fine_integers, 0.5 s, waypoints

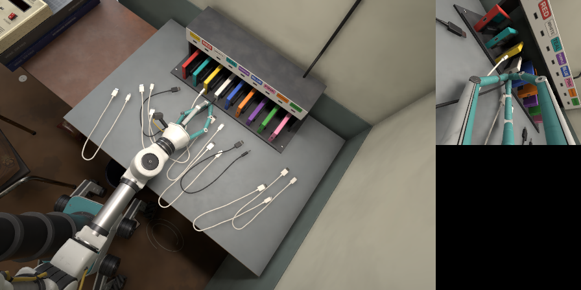R 567 -363 35, 92 -29 -26, -14 -87 48, 0, tips 0 -4 200, 4 2 197, -6 4 200. Base. Camera 180 -464 841, 32 3 -95, 33 -94 8
56676,-36256,3489,21532,2308,15209,0,0,-439,19983,402,188,19746,-635,358,20030,0,0,0

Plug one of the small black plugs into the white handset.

56377,-36172,3433,21515,2302,15219,0,0,628,19597,-294,-182,19565,660,-412,19545,0,0,0
